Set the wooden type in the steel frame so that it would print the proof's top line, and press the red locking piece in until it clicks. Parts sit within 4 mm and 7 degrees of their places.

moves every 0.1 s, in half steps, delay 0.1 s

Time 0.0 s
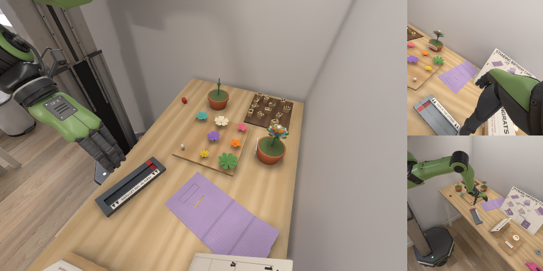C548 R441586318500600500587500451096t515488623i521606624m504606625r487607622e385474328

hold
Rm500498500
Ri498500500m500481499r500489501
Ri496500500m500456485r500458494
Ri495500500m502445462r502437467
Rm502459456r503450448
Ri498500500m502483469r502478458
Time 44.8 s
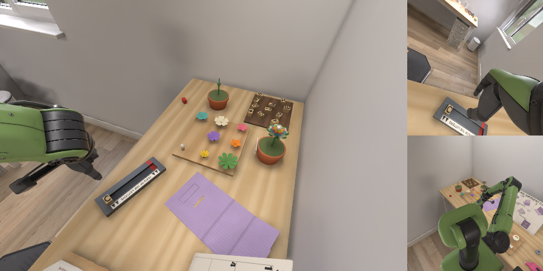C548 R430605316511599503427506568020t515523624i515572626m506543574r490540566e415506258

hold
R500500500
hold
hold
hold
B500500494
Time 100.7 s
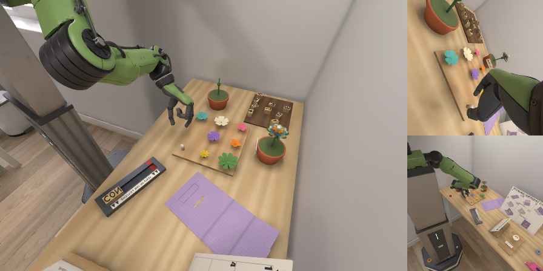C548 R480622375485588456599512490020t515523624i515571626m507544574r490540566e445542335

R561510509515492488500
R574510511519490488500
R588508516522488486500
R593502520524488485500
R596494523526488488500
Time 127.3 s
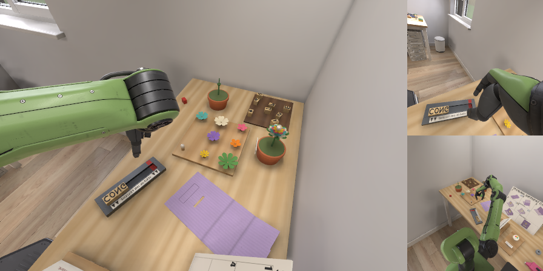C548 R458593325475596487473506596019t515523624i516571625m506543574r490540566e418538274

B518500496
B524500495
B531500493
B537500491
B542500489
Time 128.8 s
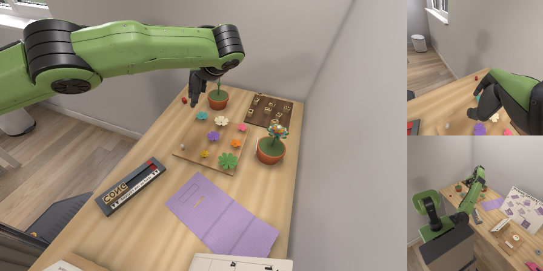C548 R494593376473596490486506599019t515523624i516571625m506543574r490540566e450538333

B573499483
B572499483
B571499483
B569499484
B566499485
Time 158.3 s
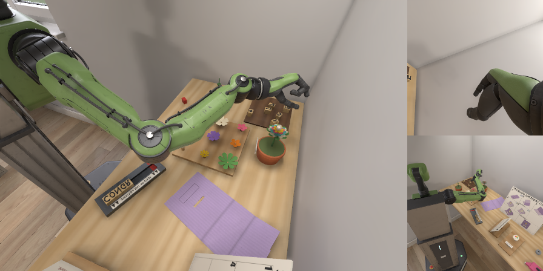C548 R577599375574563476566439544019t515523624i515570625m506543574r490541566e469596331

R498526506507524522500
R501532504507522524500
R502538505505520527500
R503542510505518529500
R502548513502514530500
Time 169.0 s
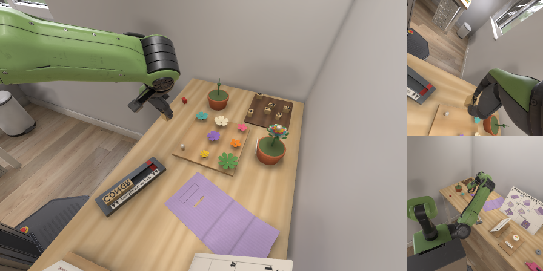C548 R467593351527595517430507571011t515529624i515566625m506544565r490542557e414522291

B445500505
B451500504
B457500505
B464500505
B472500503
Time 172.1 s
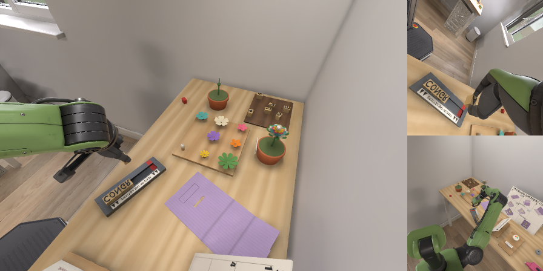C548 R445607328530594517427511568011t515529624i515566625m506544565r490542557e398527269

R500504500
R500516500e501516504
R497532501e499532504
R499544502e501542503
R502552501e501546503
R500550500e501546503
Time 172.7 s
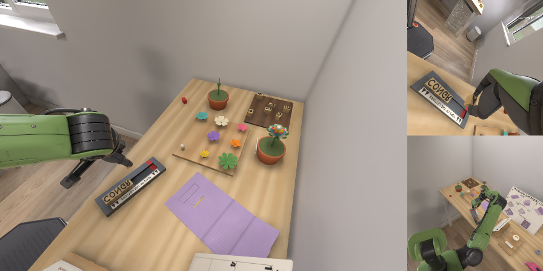C548 R444613328530594517427511568011t515529624i515566625m506544565r490542557e398533269

R500546500t500506499e501544503
R499544502e499544502
R499542502e499542502
R502532501e499540502
R502514501e499522502
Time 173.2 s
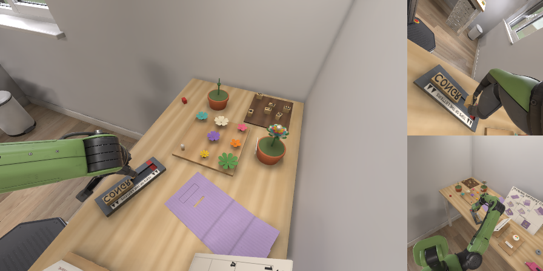C548 R444628328530594516427511568011t515528624i515565625m506544565r490542557e398548269

hold
hold
R498502499
hold
hold
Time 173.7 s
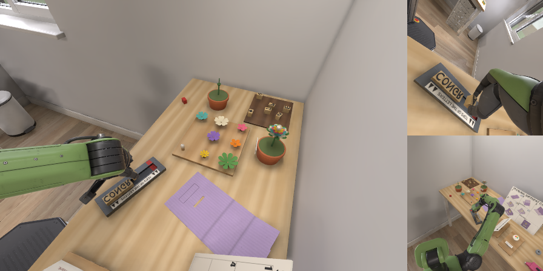C548 R445628328530594517427511568011t515528624i515565625m506544565r490542557e398548269

R498502499
R498504499
R498510499
R498514499
R498516499498502499500
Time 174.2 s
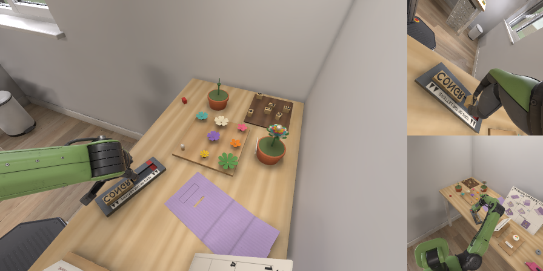C548 R444630328530594517427511568011t515528624i515565625m506544565r490542557e398549269

R498516499
R497514501
R497510501501500498500
R497508501
R497504501
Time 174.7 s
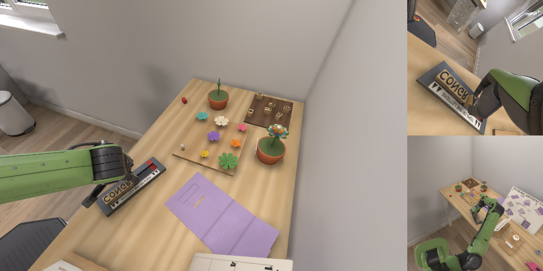C548 R444634328531594516428512569011t515528624i515565625m506544565r490542557e399550269

R497504503
R497502503
R497502503
R497502501
R498504499503500499500
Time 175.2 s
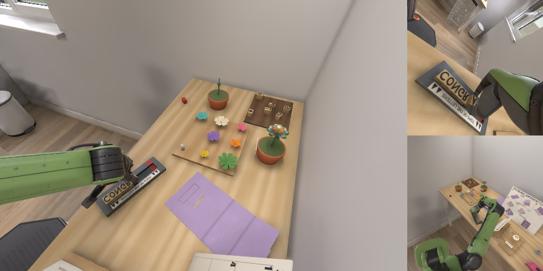C548 R443634329531594516428512569011t515528624i515565625m506544565r490542557e398550269

R498506495504500499500
R498506493504500499500
R498506495504500499500
R499504497
R499502497502500501500
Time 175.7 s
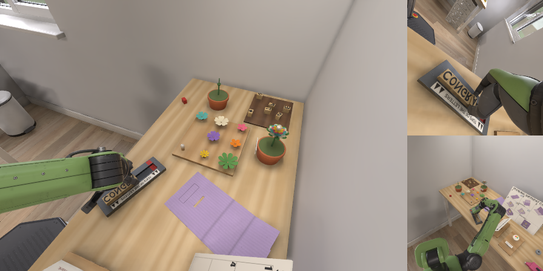C548 R443636328532593519428510569011t515528624i515565625m506544565r490542557e399551266

hold
hold
Rt502507498i501495499
Rt501503500i500498500
Rt500499500i500501500
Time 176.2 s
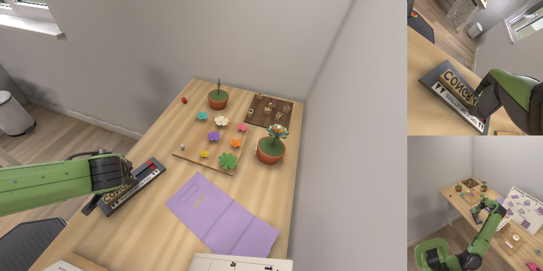C548 R443636328532593520428510569012t514529624i515566625m506544565r490542557e399551266

Rt500498500i500501500
Rt500497500i500502500
Rt500497500i500503500
hold
hold
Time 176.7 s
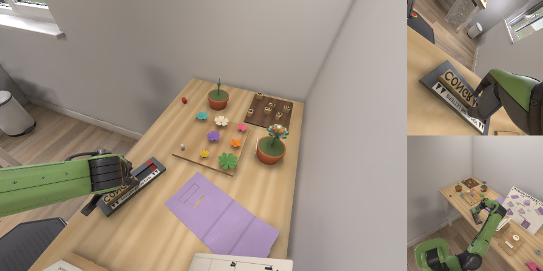C548 R443636327532593520428510569017t514525624i515569625m506544565r490542557e399551266

Ri500502500
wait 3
R499498502
R499490502e500490500
R500476500t500498500i500499500m500500502r500499502e500476500
R500462500t501498500m500499506r500499505e500464500
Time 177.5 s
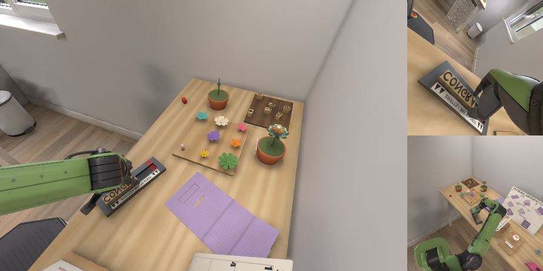C548 R443635328531593520428510569018t514524624i515571625m506544565r490542557e399551266

R498452499t501499500i500500501m500499507r500499505e498458499
R498450499i500501500m500500506r500499505e498454499
R500452500m500500502r500499504e500454500
R500454500m500500502e500456500
R498454499m500500502e500456500
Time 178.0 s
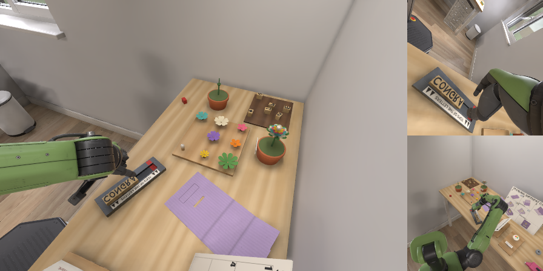C548 R443622328531593520428509569019t515523624i515571625m506543572r490540565e399539266

R498454499e500456500
R498454499e500456500
R498456499e500456500
R498456499e500456500
R500462500e500458500
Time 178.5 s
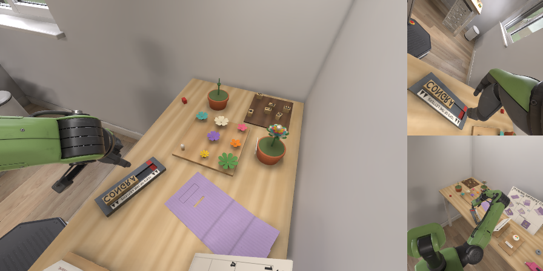C548 R443609328531593520428509569019t515523624i515571625m506543574r490540566e399527266

R500476500e502468501
R500490500e500484500
R500498500e501496498
hold
hold
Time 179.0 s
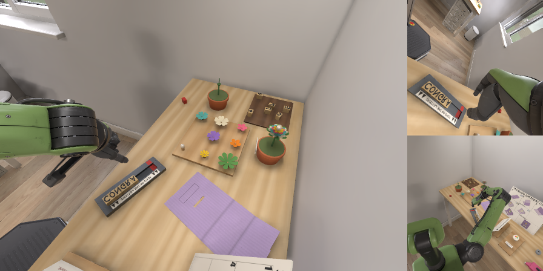C548 R443605327532593520428510569019t515523624i515571625m506543574r490540566e399520266

hold
B500500505
B500500519
B500500538
R498500506 B500500551
B500500555
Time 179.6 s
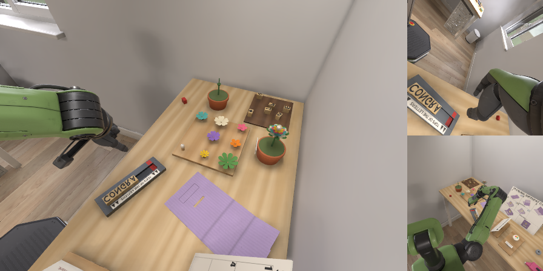C548 R439605340530593522423510564019t515523624i515571625m506543574r490540566e400520272

B500500549
B500500534
B500500514
R503498497 B504500498
B511500489
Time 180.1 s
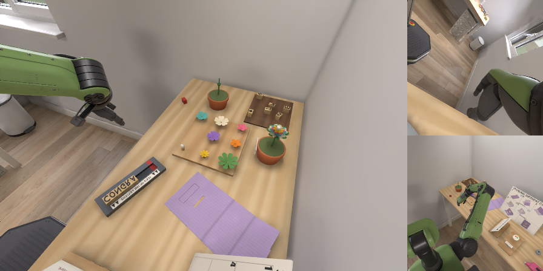C548 R431605360527593525416510553019t515523624i515571625m506543574r490540566e400520291

B520500484
B527499479
R501504503 B535499473
B541499469
B548499465
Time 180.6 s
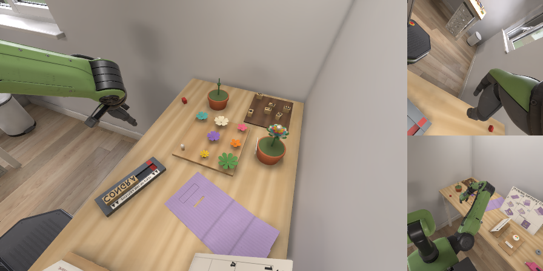C548 R444605361529593523421510560019t515523624i515571625m506543574r490540566e408520294

R501500503500502500500 B553498460
B558498455
B562497453
R501500498 B567497451
B569497449
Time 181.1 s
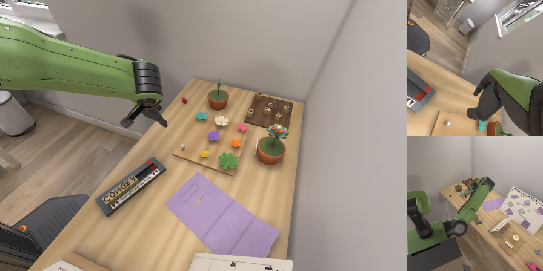C548 R468605359532593518432510572019t515523624i515571625m506543574r490540566e420520299

B571496448
B571496447
B570496448
B569496449
B567497451
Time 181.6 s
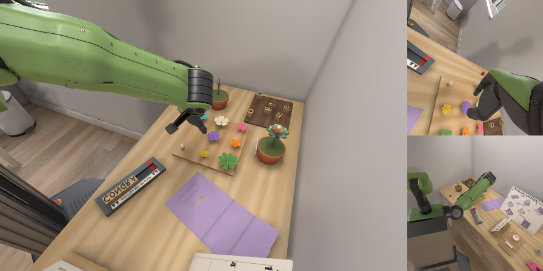C548 R501605351536593511449509586019t515523624i515571625m506543574r490540566e443520302

B565497454
B561497455
B556497458
B551498463
B544498468
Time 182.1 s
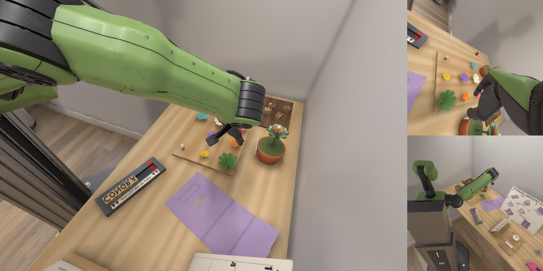C548 R524605341537593505463509592019t515523624i515571625m506543574r490540566e457520303

B538498472
B531499477
B524499485
R497498503 B516499489
R497498503 B508499494
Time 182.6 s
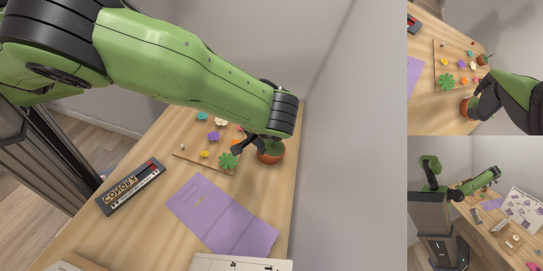C548 R536605335537593502472509595019t515523624i515571625m506543574r490540566e467520302

hold
hold
hold
hold
hold
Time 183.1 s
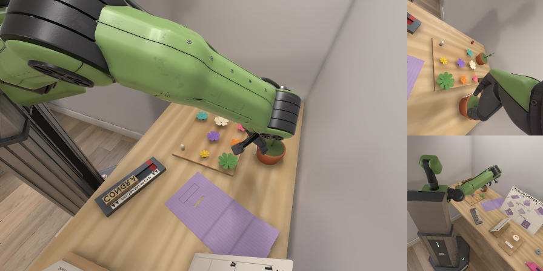C548 R537605335537593502472510596019t515523624i515571625m506543574r490540566e468520302

hold
hold
hold
hold
R499492504506502496500
R495482509513506492500
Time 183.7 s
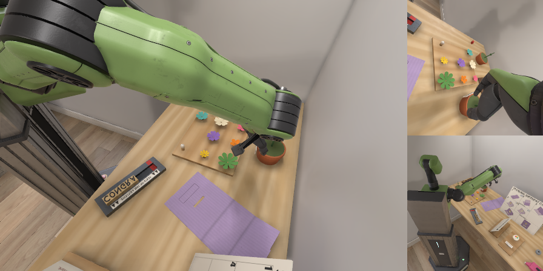C548 R537605334537593502472509596019t515523624i515571625m506543574r490540566e467520300

R490470516520508490500
R488462523526510488500
R490458528530510487500
R491456531533510486500
R494454530533510484500
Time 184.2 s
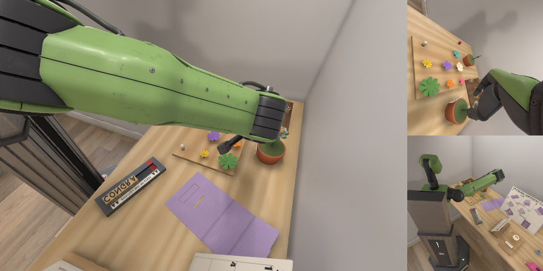C548 R535596341548586518481490598019t515523624i515571625m506543574r490540566e457525287

R499452527531510483500
R503458522529512485500
R509460518529514485500
R513462511531516485500
R516462508530518487500
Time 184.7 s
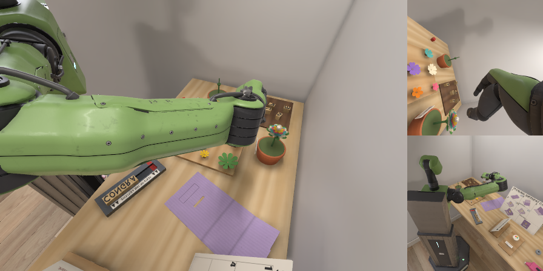C548 R536583348563570534488465593019t515523624i515571625m506543574r490540566e449538277

R520464503530520487500
R523466502530522487500
R526470499531522490500
R529472497532522492500
R529472497532522492500
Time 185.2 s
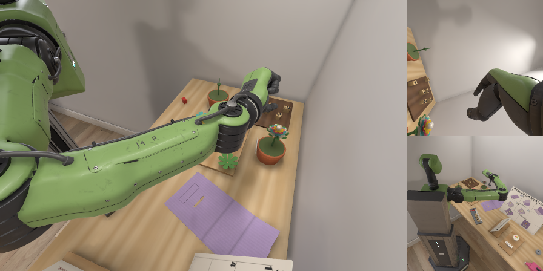C548 R543573348577552538501440580019t515523624i515571625m506543574r490540566e445557274

R530474498532522494500
R530478498533524497500
R532480499534524499500
R532484501536522500500
R532490505535522502500
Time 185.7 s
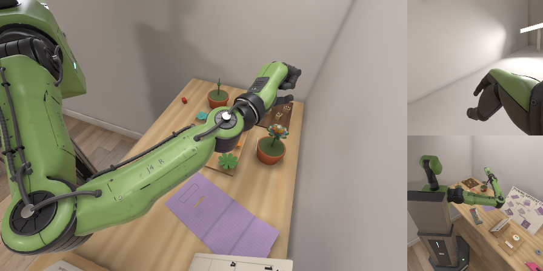C548 R552565347586538534514419556019t515523624i515571625m506543574r490540566e447579280

R533494509536522506500
R534492512537520509500
R532500518536518511500
R532506524536516513500
R534510529535516516500
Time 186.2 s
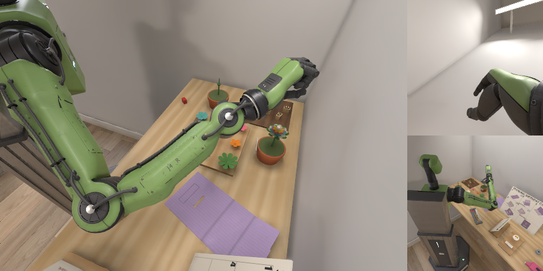C548 R560565349589534530527407525019t515523624i515571625m506543574r490540566e452595292

R535514534534514518500
R532518541533512522500
R530520547530510523500
R529528550527508526500
R528536552526506528500
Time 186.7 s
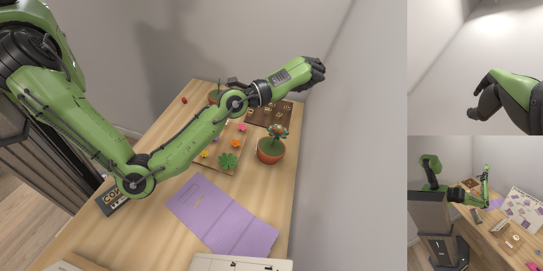C548 R569569359586541531546411492019t515523624i515571625m506543574r490540566e460608316

R525546555523504531500
R523554555520504533500
R521564554517504536500
R517570555515502537500
R510576555510502537500
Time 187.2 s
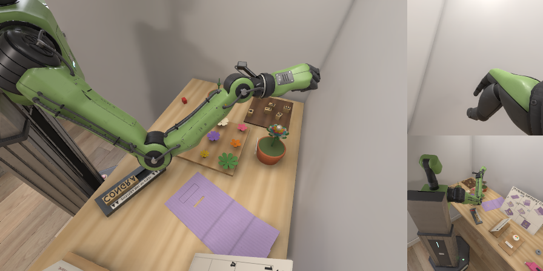C548 R575584374572558538569433473019t515523624i515571625m506543574r490540566e465610337

R504582554509502539500
R498586554508502539500
R493588555506500538500
R487590555505500540500
R481588555503500539500
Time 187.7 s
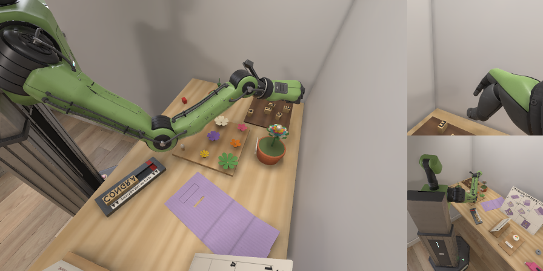C548 R575610391545578544589468467019t515523624i515571625m506543574r490540566e467609355

R475578553502498537500
R473568548501498532500
R476550538500498525500
R480538527500498519500
R488520517500500511500
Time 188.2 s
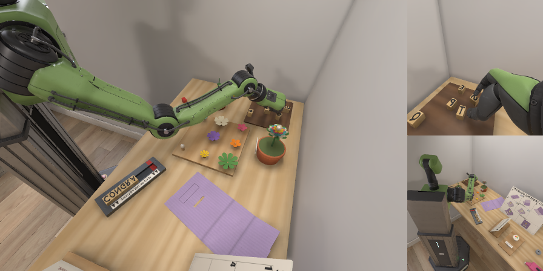C548 R568628403521586546594494467019t515523624i515571625m506543574r490540566e467607362

R494508506501500504500
R499502504
R499500502
hold
hold
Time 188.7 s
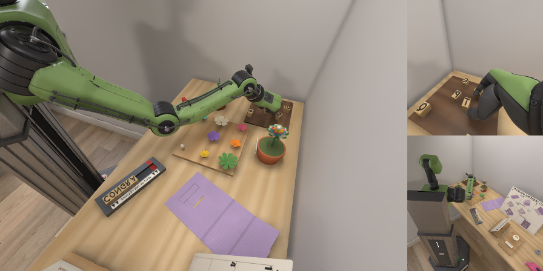C548 R566631405517587546595499468019t515523624i515571625m506543574r490540566e467607364

R504504506
R508506513499498502500
R511508517
R509508516500498500500
R506514513
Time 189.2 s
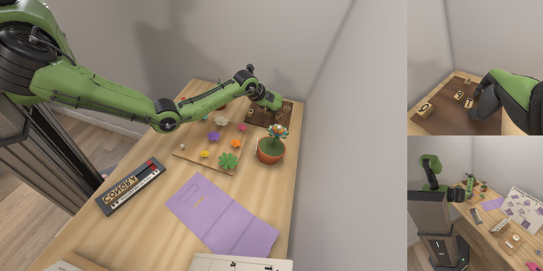C548 R568632408515587546595500469019t515523624i515571625m506543574r490540566e469604366

R502520507500498500500
R501518503
R500514500
hold
hold
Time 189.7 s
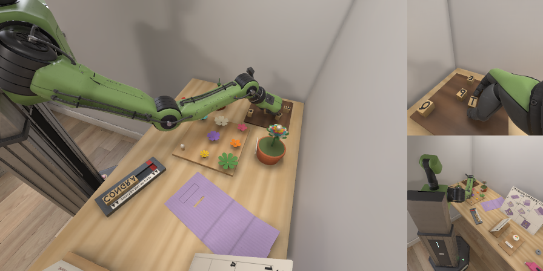C548 R568636409515587546595500470019t515523624i515571625m506543574r490540566e469604367

hold
Rt500505500i500496500
hold
Rt500505500i500496500
Rt500505500i500496500
Ri500496500
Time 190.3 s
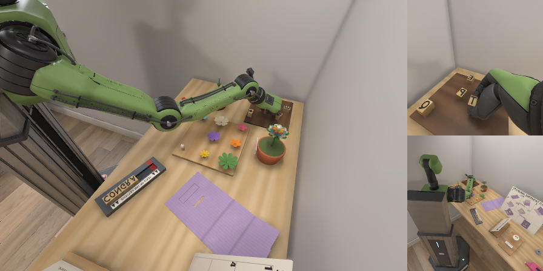C548 R568636409515587546595500470013t515527624i515568625m506543574r490540566e469604367

Rt500501500i500499500
Rt501505498i501495498m500500498r500500499
Rt501507498i501494498m500500497r500500497
Rt501508498i501492498m500500497
Rm500500497r500500497
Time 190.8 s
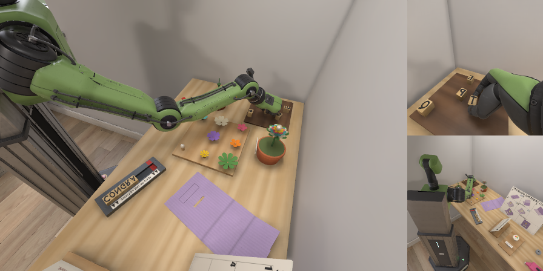C548 R568636409515587546595500470010t515529624i516566625m507543571r490540563e469604367

Rm500500497r500500497
R500500500m500500497
Ri500493499m500500497r500500497
hold
Rm500500497r500501498
R500492500
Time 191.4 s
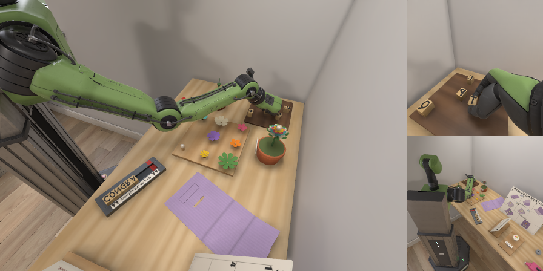C548 R568636409515587546595500470011t515529624i515566625m507543567r490540559e469604367

R500476500e500482500
R500460500m500501499r500501499e500464500
R500448500e500454500
R498452499e500458500
R500456500e500460500
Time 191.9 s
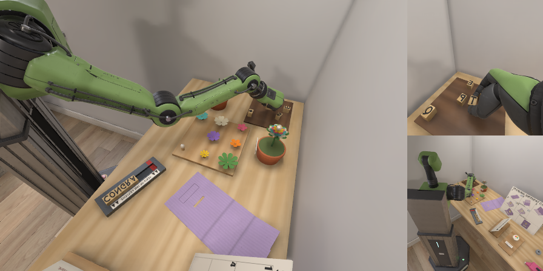C548 R568627409515587546595499470011t515529624i515566625m507544564r490542557e469595367

R500462500e500460500
R500462500e500460500
R499460502e500460500
R499462502e500462500
R500466500e498462499
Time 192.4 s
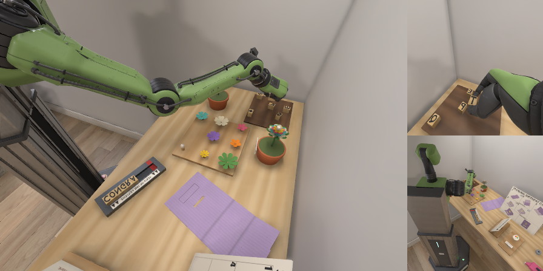C548 R568616409515587546595500470011t515529624i515566625m507544564r490542557e469585367

R500480500e498468499
hold
hold
Rt499507498
hold
